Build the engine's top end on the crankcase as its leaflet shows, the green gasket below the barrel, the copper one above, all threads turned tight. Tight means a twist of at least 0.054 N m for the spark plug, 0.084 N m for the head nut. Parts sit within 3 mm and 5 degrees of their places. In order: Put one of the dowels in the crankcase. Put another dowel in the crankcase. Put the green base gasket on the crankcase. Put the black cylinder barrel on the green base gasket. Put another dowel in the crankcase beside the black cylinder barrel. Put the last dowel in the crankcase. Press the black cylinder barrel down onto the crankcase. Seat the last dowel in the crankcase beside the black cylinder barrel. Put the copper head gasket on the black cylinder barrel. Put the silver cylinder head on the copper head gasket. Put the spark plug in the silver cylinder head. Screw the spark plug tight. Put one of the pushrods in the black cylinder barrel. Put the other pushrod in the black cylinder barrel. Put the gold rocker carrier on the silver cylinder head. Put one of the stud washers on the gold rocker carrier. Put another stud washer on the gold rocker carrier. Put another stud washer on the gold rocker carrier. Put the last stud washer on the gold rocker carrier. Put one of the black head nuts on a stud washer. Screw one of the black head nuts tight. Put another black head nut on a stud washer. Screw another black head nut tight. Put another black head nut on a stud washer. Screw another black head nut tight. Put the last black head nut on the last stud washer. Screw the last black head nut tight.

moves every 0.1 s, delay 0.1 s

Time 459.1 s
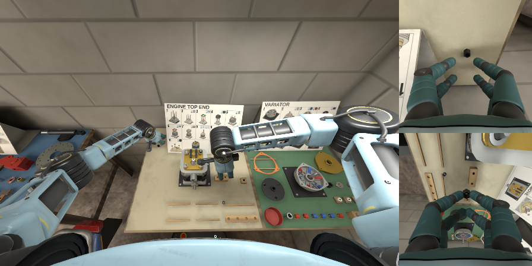C551 R521629306518598502489500599008t518490631i519514631m481506629r481495629e587557298 L433669370502594534400500505028t519521631i519477631m481477631r481522631e407588285 E500552

R450461515500486501500 Lt500496499i500505498m500505498r500495498
R461476512500489501500 Lt500499500i500501500m500501500r500499500
R477496507 Li500501500m500501500r500499500
R490508503
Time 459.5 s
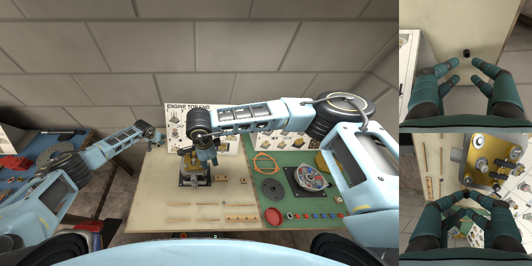C551 R506618312517598504474501597008t518490631i519514631m481506629r481495629e573552303 L433669370502594534400500505021t519518631i519481631m481481631r481519631e408588285 E500552

R498510500t500507497i500487495m500494497r500506497
Rt500505498i500492497m500498499r500502499
Rt500504499i500493498m500499500r500501500
Rr500501500
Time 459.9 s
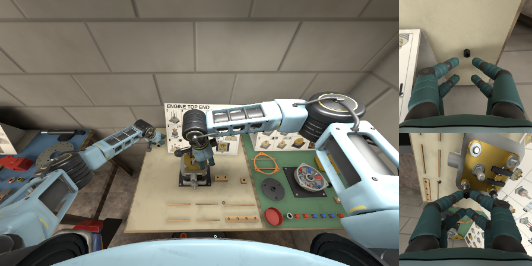C551 R504621312517598504473500596008t518490631i519514632m481507629r481494629e570553304 L433669370502594534400500505022t519519631i519481631m481481631r481519631e408588285 E500552

hold
Ri500492497
hold
hold
hold
